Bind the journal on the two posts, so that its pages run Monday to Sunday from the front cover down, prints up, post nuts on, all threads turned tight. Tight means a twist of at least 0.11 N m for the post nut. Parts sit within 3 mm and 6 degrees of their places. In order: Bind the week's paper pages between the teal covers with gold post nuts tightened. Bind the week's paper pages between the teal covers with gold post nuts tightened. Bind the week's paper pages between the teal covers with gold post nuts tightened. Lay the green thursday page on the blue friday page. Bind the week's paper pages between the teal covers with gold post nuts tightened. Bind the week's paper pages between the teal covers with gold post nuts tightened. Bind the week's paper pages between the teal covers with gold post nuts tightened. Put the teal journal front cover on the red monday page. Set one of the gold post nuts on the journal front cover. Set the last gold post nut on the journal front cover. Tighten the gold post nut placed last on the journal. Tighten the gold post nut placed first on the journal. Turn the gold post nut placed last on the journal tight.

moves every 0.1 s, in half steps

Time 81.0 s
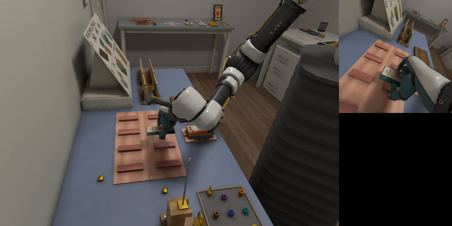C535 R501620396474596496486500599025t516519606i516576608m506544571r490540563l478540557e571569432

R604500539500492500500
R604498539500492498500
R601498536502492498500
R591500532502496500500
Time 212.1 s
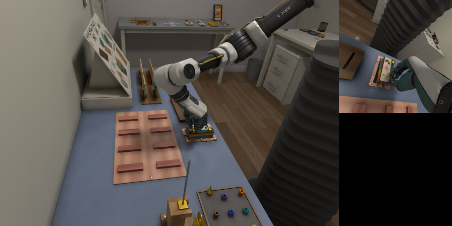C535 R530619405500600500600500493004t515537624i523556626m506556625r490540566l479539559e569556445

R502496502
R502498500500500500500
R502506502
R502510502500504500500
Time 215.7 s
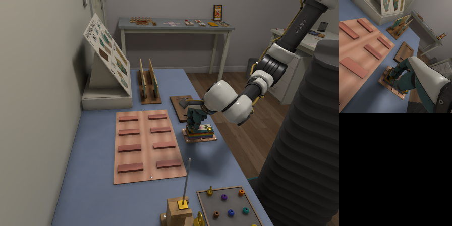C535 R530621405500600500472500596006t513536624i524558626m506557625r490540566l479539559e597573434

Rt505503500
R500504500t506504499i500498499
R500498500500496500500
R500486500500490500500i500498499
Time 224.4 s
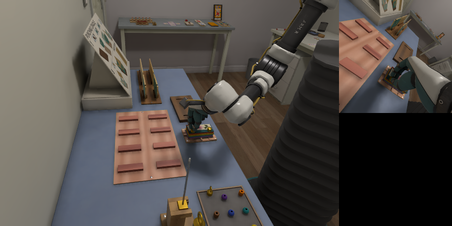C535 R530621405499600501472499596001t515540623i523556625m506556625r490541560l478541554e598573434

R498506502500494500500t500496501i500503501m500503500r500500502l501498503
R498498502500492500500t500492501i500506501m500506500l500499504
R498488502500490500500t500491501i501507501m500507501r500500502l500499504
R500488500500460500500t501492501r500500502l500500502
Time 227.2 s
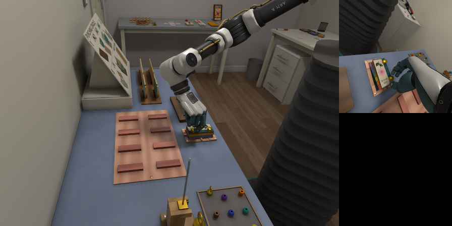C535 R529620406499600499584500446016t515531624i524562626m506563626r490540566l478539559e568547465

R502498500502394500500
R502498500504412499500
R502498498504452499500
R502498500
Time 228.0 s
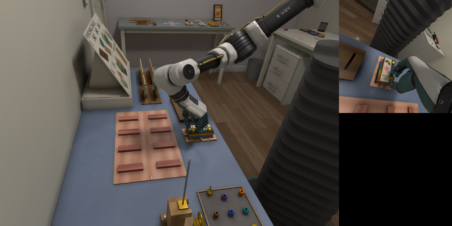C535 R530620406500600500600500493016t515531624i524562626m506563626r490540566l478539559e569556445

hold
R500498498t500503500i500498500m500497500
Rt500508498i499495498m500496498r500500499
R502502498t500501500i500499500m500499500r499500500
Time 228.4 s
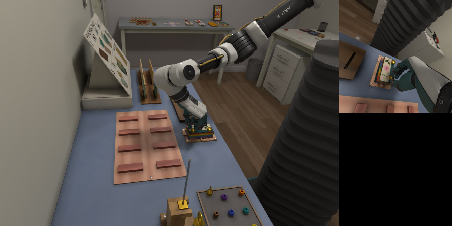C535 R529620405500600500600500493002t515539624i524555625m506557625r490540566l478539559e569556445

R502506500500502500500t500505498i499497499m500497499r500500499
R502510500500508500500t501508497i499495498m500496498r500500497l501500497
R502512502500520500500t500498501i500501500m501500501r500500501l501500500
R500510502500552502500m501503502
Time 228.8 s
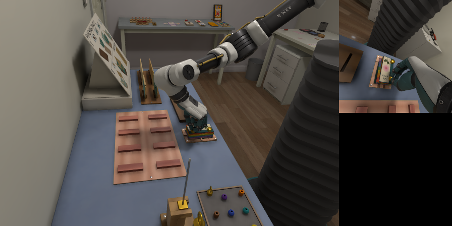C535 R530621405500600500598500482000t516541623i524555625m506555623r490540565l479539558e569556446

R502510502502584502500t499500500i500499500m500501501r500501501l500500501
R502508502500596500500t500505498i499496499m500498499r500500497l500500498
R504508503498598500500t501504499r500500497
R504508501498592500500t501502499i499497499r500500497l501500497
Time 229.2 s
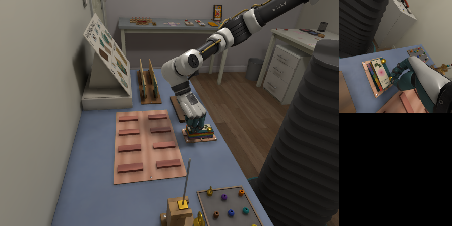C535 R529621405499600500565501424000t514542622i524555625m507557625r490540563l479539557e569547466

R504508501498584500500r500500497
R502508500498576500500t501501500m500498499l501501498
R502508500500572500500t501502499r500500497l500500498
R502508500500564500500t502505499i499497499m499497499l500500498
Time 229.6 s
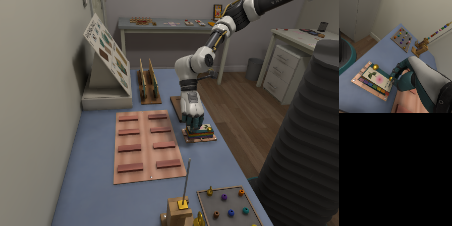C535 R530621405499600501517501402000t514541622i523554625m507556624r490540560l479539554e569536480

R502508500500560500500r500501497l500500498
R502508500500558500500i499496499l500501498
R502508500500558500500i499497499
R502508500500560500500t501504499r499501499l500501499
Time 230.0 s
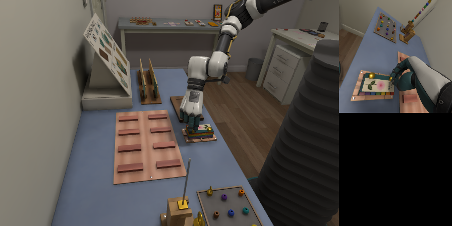C535 R530621406499600501476500403000t514542623i523554625m506555625r490541557l479540552e574535486

R502506498498562500500t501502499i500498499m500499499l500501499
R502506498498564500500t501501500i500499500m501500500r500502500l500501500
R502506498500570500500t501500500l500500501
R502508500500576500500t502502500i500499500m500499500r500500501
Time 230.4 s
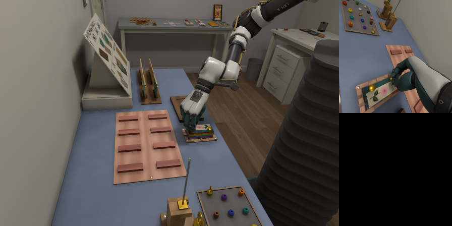C535 R530621405500600500434500425000t514541623i523553625m506556625r490543557l478541552e586545487

R502508498500588500500m500499499
R504508499500600500500t502502500
R504508499500606500500t502500500l501500501
R503508496500602500500i500501500m499500500r500500501
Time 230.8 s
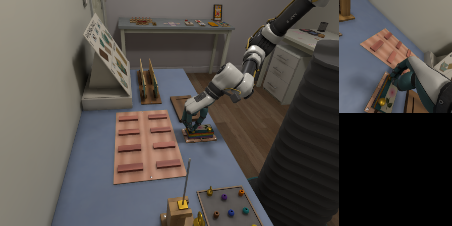C535 R530621406499600500401499485000t514541623i524553625m506556624r490542558l478541553e601562476

R503508496500602500500r500500502l501500501
R502508498500600500500t502501500i499500500m500499500
R500508498502602500500t502504499i499499499m500498499r500500499
R500508498502608498500t502506499i500497499m500497499r500501498l500500499
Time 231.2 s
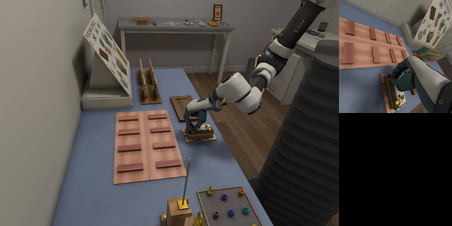C535 R530621405499600500417499555000t513541622i523554624m506556625r490542559l479541554e607573454

R500508498500612498500r500501498l500501498
R500508498500612500500r500501498
R500508498502586500500t503504499
R500508500502546498500t503501500i499500500m500498499
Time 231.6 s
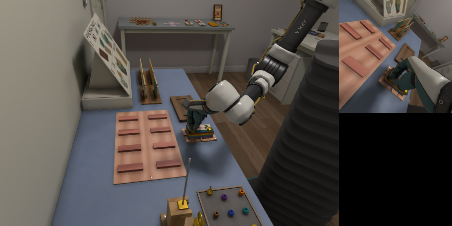C535 R530621405499600500470499595000t513542623i524553624m506557625r490543557l478542552e599574435

R500508500t503499500m501499499
Rt503498501i500501501r500499502l500499501
Rr500499503l500499502
R500498498t503500501
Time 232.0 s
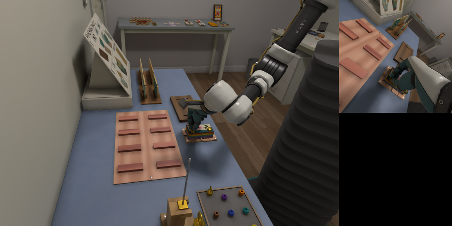C535 R530621405499600500472499596000t513541623i523553625m507557625r490542559l478541553e597573434

Ri500501500l501499502
hold
Rt502500500m499497499
R502496498
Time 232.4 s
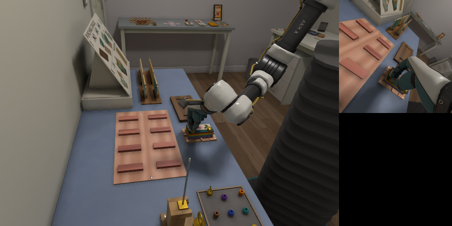C535 R530621405500600500472499596000t513542623i523554625m506558625r490542560l479540555e597573434

hold
Ri500499500
hold
hold
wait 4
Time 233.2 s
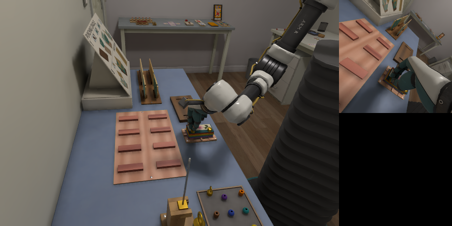C535 R530621405500600501472499596000t514541623i523553625m506557625r490542560l479540555e597573434

R502504500500496500500
R502508500500494500500t501497501i500503501m500501500r500500502l500500502
R502500500500494500500t501492501i501508500m501504500r500498504
R502490500500486500500t501490501i501509500m501505500
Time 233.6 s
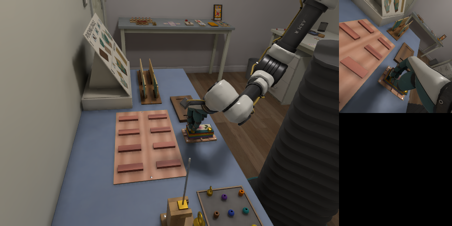C535 R530621405500600500468499595005t515538623i524558625m506559625r490541563l479540556e598573434

R500488500500452500500t501489501r500499503l500500502
R502492498500414500500t500494501
R504494501500394500500t500498500r500500502l500500502
R506496501500390502500t500501500
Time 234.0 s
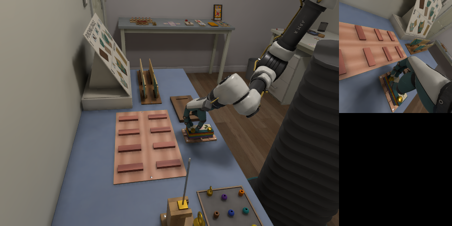C535 R530620405500600500419500559017t515530624i524562625m507562625r490540566l478540559e605574447

R504496501500390502500t500501500
R502498498500390500500l500499501
R500496498500390500500
R500498498500390500500
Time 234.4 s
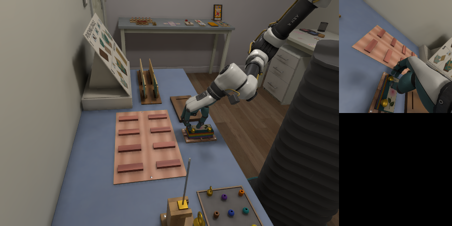C535 R530620406499600501402499481016t515531624i524562625m507562625r490540566l478539560e603565472

R500496498500390500500
R498496498498394498500
R499496496498408498500
R499494496498424500500
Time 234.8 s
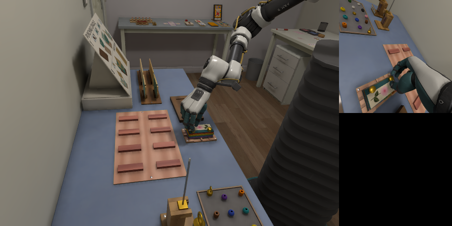C535 R530620406499600501438500421016t515531624i524562625m507562625r490540566l478539560e587545488

R499494496500434500500
R501496496500436500500
R501498496500442500500
R500498498500444498500
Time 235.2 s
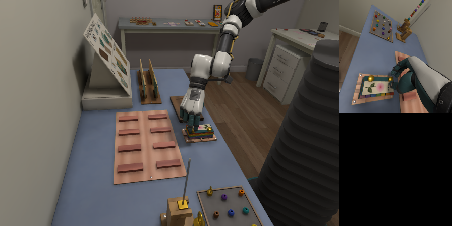C535 R530620405499600500478500402016t515531624i524562625m507562625r490540566l478539560e575534488

R502496498502446498500
R502496498500444500500
R502498498500442500500
R502498498500438498500
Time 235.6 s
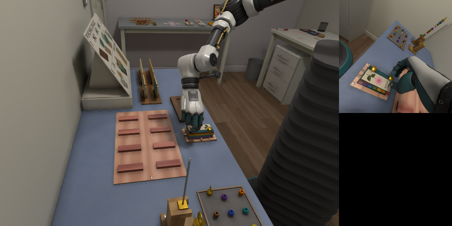C535 R530620406499600501520501402016t515531624i524562625m507562625r490540566l478539560e568532483

R505498497500424498500
R503496496500410500500
R502496498500404500500
R502498498502400498500
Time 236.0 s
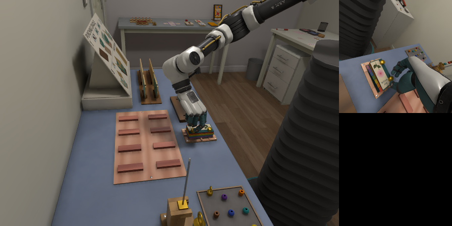C535 R530620406499600499575500434016t515531624i524562625m507562625r490540566l478539560e568544469

R500500498504396501500
R500500498504394501500
R502498500502420498500
R502496500502462498500
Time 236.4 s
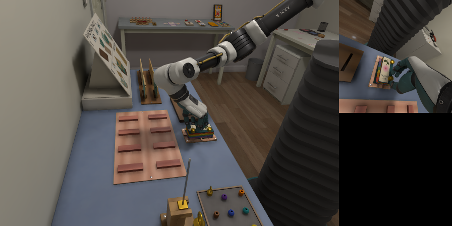C535 R530620405500600499600499492016t515531624i524562625m507562625r490540566l478539560e569555447

hold
hold
R502498500502500502500
hold
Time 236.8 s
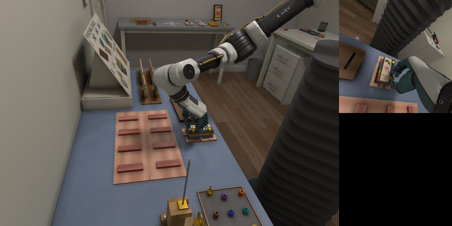C535 R529620405500600500600500493016t515531624i524562625m507562625r490540566l478539560e569556445

Rt500504500i500496500m500495500
R502498498
R502500498t500504500i499496500
Rt500501500i499500500
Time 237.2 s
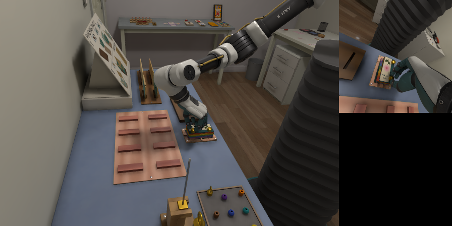C535 R530620405500600500600500493008t515535624i524558625m507557625r490540566l478539560e569556445

R502498500t501509497i499496499m499495498r500500499l501500499
R502502500t502517494i499492497m499491496r500500497l501500497
R502506500500502500500t502521491i498489496m499490495
R502508500500508500500t501514494r500500497l501500497
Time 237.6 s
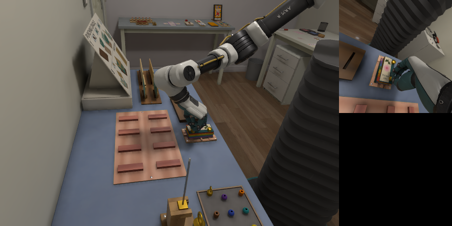C535 R530621405500600500600500492000t516546620i523554624m506551622r490540563l479539557e569556445

R500512500500524500500t500506498i499495499m500498499r500500497l501501497
R500512500500556502500r500500497
R500512500500586502500r500500497l500500498
R502512500498598500500t500503499i499495498r500500497l500500498
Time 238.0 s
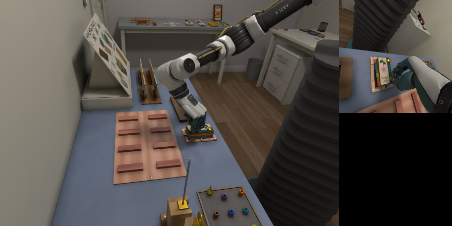C535 R529621405499600501586501450000t517547620i523556625m506552623r491540560l479540554e569552455

R504510501498596500500t500501500i499496498m500498500l500500498
R504510501498590500500t499499501m500499500r499501498l500501498
R504510499498584500500i499496499
R504510499498576500500l500501499
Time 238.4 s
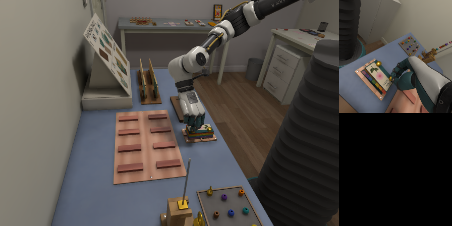C535 R530621405499600501540501408000t517546621i523556625m506552623r490540557l479541552e569541475

R504512499500570500500m500500499r500502499l500501499
R502512500500564500500i500497499m500501500
R502512500498560500500t499499501
R502512500498558500500r500501499
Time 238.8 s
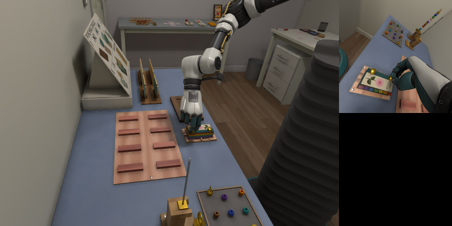C535 R530621405499600501501501400000t517546621i523555625m506553623r490542556l478541551e571534484

R504512501500560500500m500499500
R504512499500560502500
R502512498500562502500t498489504i500502501m500504502r500498510l501498509
R502512500500560500500t498488505
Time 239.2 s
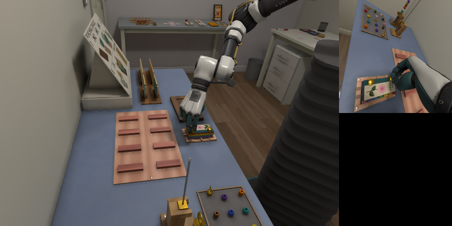C535 R530621405499600500455500411000t516544622i524556625m506555624r490541562l479540556e580539487

R502512500500540500500t498487504
Rt499486504l500500502
Rt499486504
Rt500486504
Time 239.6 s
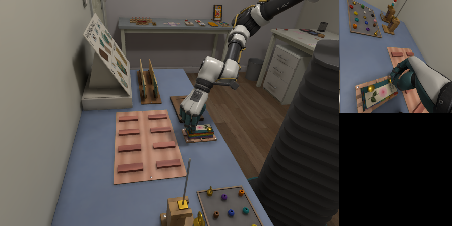C535 R530620404499600500445499417000t514541623i524557626m506557625r490541566l479539560e584543487

R500498498500500500500t500485504
R500500500t500484503
Rt500496500
Rt501507498
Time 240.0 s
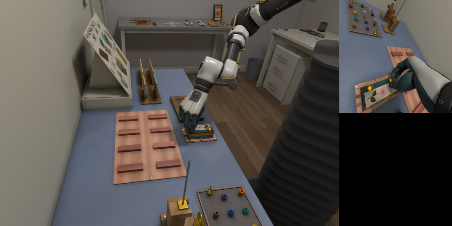C535 R529621405499600500445499417013t514529626i524557626m506557625r490541566l479539560e584543487

Rt501509498
R504494499500498500500t500501499i500506500m500506500
R504492503502492498500t500497499
R504490503502482498500
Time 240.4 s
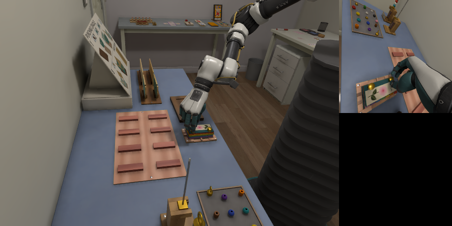C535 R530620405500600500448500415015t515532624i524562626m506562625r490541566l479539560e583541488

R502492500500464498500
R502494498500450498500
R501496496500446500500
R501496496500446500500
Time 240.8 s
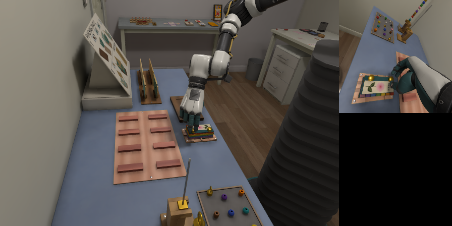C535 R530619405500600500481500402017t515531624i524563626m506563625r490541566l479539560e574533487

R502496498500446500500
R502496498500442500500
R502498498500434500500
R503498496500428498500
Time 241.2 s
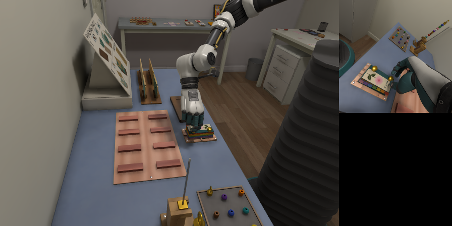C535 R530619405499600500525501403017t515531624i524563626m506563625r490541566l479539560e568532482

R503498496500422498500
R503498496500412500500
R502498498500406500500
R502498498502404500500
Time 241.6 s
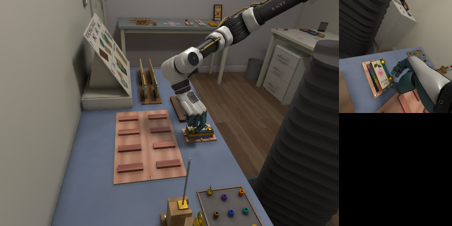C535 R530619405500600499579500438017t515531624i524563626m506563625r490541566l479539560e568546467

R500498498502404500500
R500500498502402500500
R502500498504428499500
R504498501504466499500
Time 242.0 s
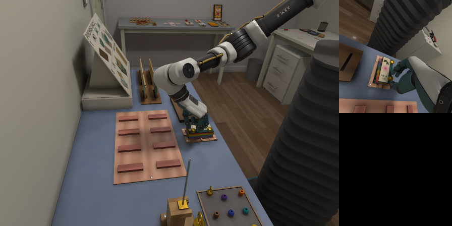C535 R530620404501600500600499492017t515531624i524563626m506563625r490541566l479539560e569556446

R502498502
hold
Ri500498500m500499500
R502498502t500504500i500494500m500495500
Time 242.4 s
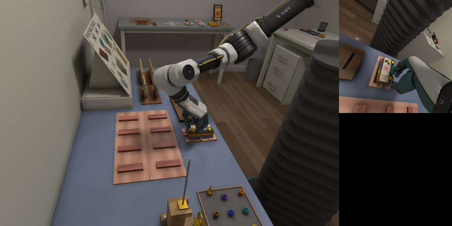C535 R530620405501600500600499493016t515531624i524562626m506562625r490541566l479539560e569556444

R502500502500500502500
R501500504t500504500m500496500
Rt500503501
R502500500t500505499i499496499m500497499l500500499
